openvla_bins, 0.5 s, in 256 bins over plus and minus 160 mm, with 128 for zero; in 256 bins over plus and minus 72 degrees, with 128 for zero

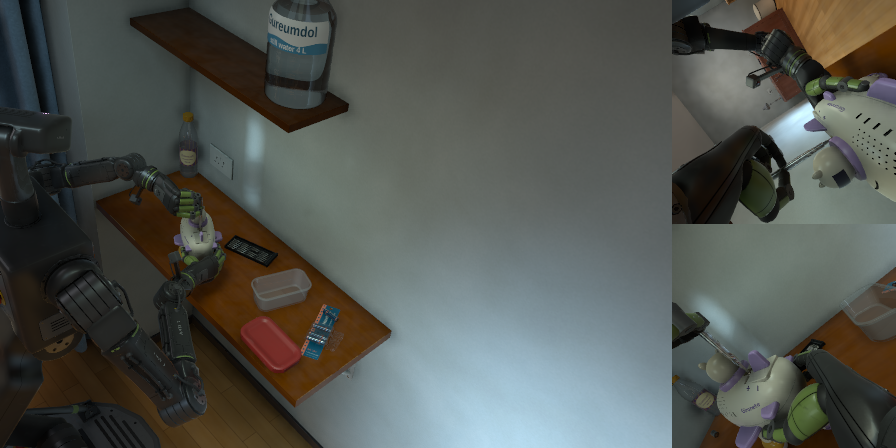R -384 71 1733, -33 -47 82, 94 -8 33, 73, tips 15 3 125, 21 93 125, 4 90 125, -12 85 121, -28 104 102. L -354 -49 1652, 92 10 38, -20 -71 68, 0, tips 17 -37 106, 19 -54 107, 7 -46 62, -10 -43 55, -22 -42 50. Base. Camera 1271, 14 -77 -62

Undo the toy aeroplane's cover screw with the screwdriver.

128 128 128 128 128 128 155 128 128 128 128 128 128 128 128 128 128 128 128 128 128 128 128 125 131 135 90 98 1 130 119 120 131 134 119 128 128 128 128 128 128 128 129 128 128 128 128
